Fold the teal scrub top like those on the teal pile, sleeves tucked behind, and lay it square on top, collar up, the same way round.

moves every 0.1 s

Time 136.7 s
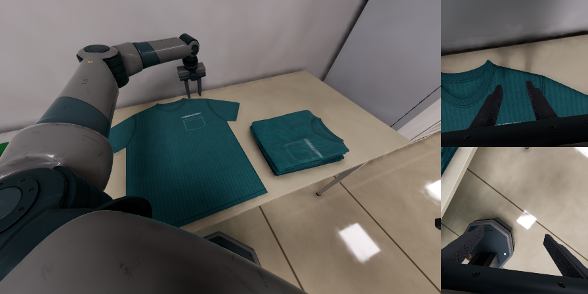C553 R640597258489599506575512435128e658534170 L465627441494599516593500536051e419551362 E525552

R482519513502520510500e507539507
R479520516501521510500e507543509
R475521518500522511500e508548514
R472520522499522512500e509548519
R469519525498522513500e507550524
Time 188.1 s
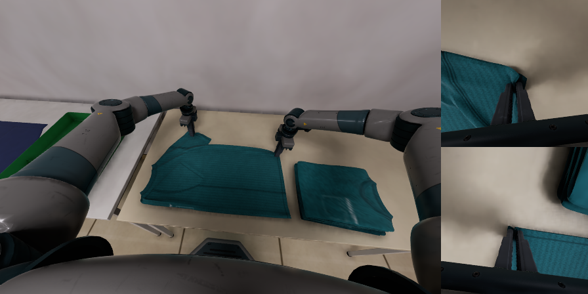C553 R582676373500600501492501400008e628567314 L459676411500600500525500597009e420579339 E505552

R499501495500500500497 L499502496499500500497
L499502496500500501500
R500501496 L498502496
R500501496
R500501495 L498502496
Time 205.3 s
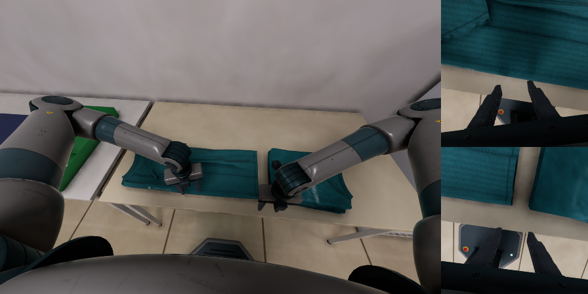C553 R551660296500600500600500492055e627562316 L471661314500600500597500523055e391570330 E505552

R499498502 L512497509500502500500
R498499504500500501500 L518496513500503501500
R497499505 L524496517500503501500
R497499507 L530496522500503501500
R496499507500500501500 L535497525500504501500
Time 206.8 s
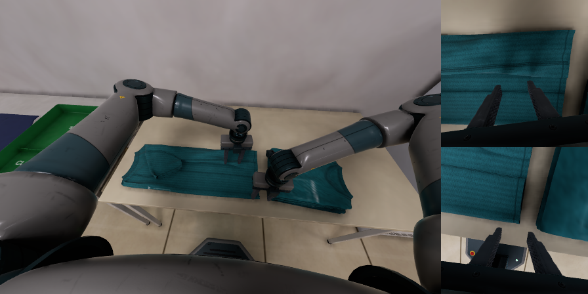C553 R546660307495600500600505492055e626559317 L517660350494600499600506504055e440567345 E505552

R494503510 L547503535501506501500
R494504510 L545504534501505501500
R494504509500500501500 L542505532501505500500
R495505509501500502500 L538506529501504500500
R495505508 L533506526501504500500
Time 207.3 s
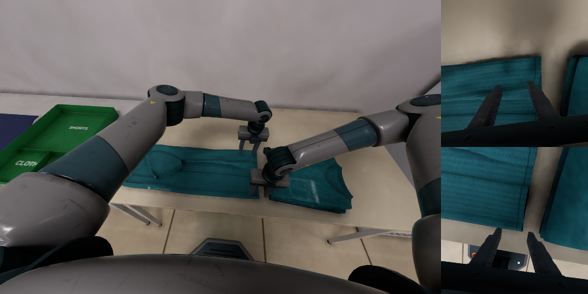C553 R544662311493600500599507492055e625560317 L536662365492600499600508497055e462570343 E505552

R496506507e499502501 L529507523501504501500
R496506505e496501503 L523507518
R497506503 L517507514502502500500
R498505502500500500500 L511506510
R498505501 L506506506
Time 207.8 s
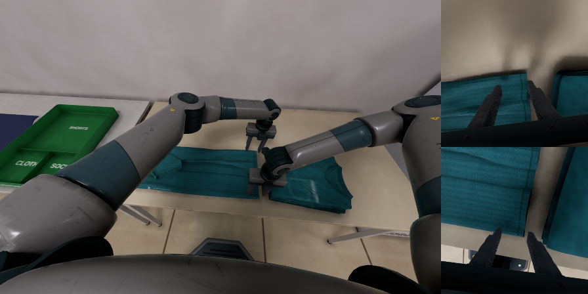C553 R542666314492600501599508492055e624561318 L546665373491600500599509493055e477573338 E505552

R498504501 L504505503501501500500
R499503500 L501504502
R499502499 L500502501
L499501500
hold
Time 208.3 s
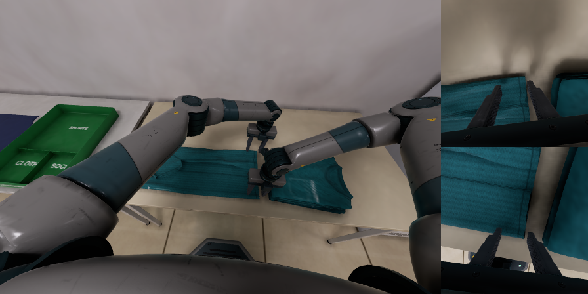C553 R542667314492600501599508492055e623562318 L547667374491600501599509492055e480575337 E505552

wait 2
R499501499 L499500497
R499503500 L499502496
R500506500 L499506494
R500508500 L499508493
R500511501 L499511491
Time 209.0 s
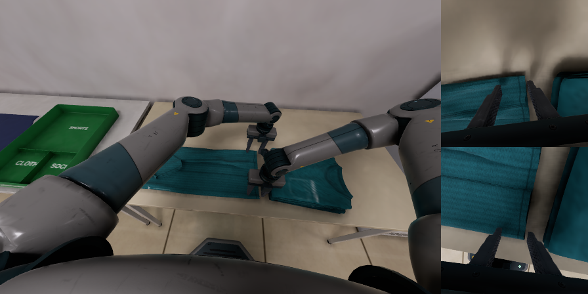C553 R542669314492600501599508492055e623564318 L547669373491600501599509492055e480576337 E505552

R499512501 L499512490
R499512501 L498512489e502506498
R499511500 L498511490
R500509500 L498508492
R499506500 L499506494
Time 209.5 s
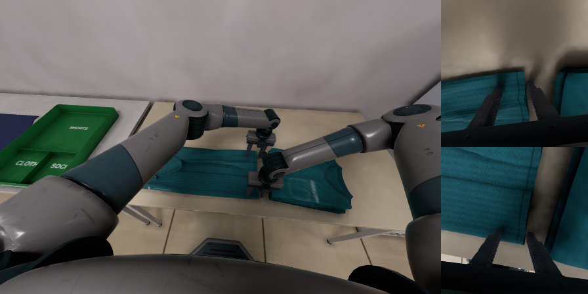C553 R543674315492600501599508492055e623567318 L547674370491600501599509492055e479578336 E505552

R499505500 L499505497
R499505500 L499505498
R499504499
R499502499500500500497 L499502499500500500497
R498501499 L498502499
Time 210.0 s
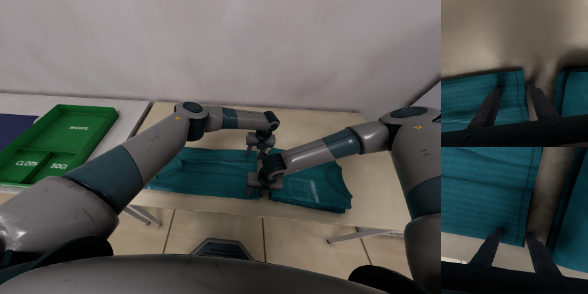C553 R543676316492600501599508492054e622569318 L547676369492600501599508492053e479580336 E505552

R497501499500500501494 L497501499500500500494
R496501499 L496501499
R496501500500500501494 L495501499500500500494
R495501500 L494501499
R495501500500500500495 L495501499500500501496
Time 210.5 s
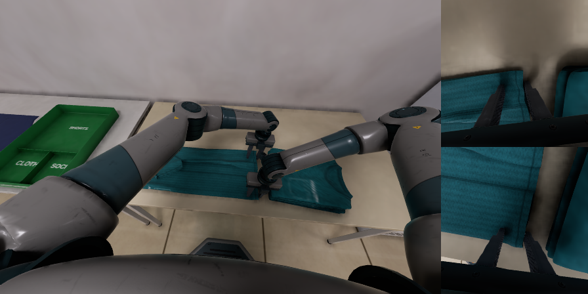C553 R542676316492600501599508492043e622569318 L546676369492600501599508492042e478580337 E505552

L495501499
R496500499500500500495 L496501499500500500495
R497500499 L495501499
R497500499500500500496 L495500500500500500496
R497500500
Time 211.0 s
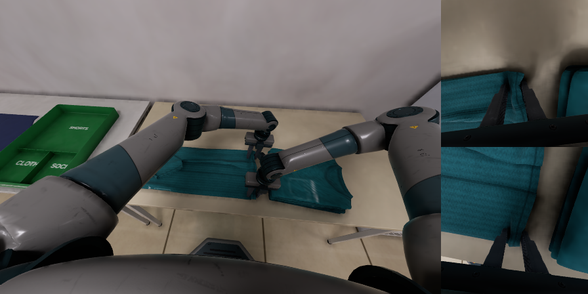C553 R541676316491600501599509492030e621569319 L545676369491600501599509492030e477579337 E505552

R497500500500500500496 L496501500500500500495
R497500500 L496501499
R497501499500501500495 L496501499500500499495
R497500499 L496501499
R497500499500500499495 L496501500500500500494
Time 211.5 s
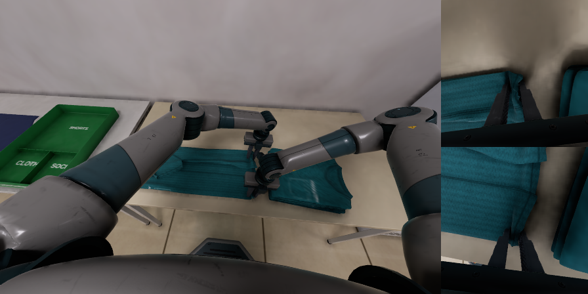C553 R539676316491600501599509492021e620570319 L544676369492600501599508492022e476579338 E505552

R497500500 L495501500
R497501500500500500495 L496501499500500500494
R497501500500500500500 L495501500
R497501499500500500497 L495501500500500500496
R497500499 L495501500
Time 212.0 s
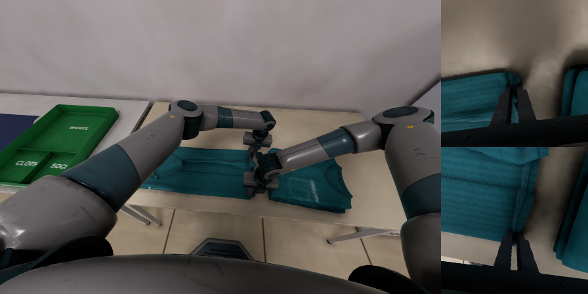C553 R538676316491600501599509492010e619570320 L543676369491600501599509492011e475579338 E505552

R497500499500500499497 L495501500500500500495
R497501500 L495501500
R496501500 L495501500
L494501499
R496500499
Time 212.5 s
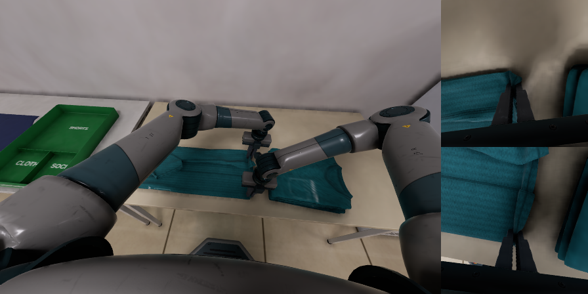C553 R537676316492600501599508492007e618570320 L542676369492600501599508492008e474579338 E505552

L495501500
hold
hold
hold
R498498499 L497499499
R497495500 L496495499
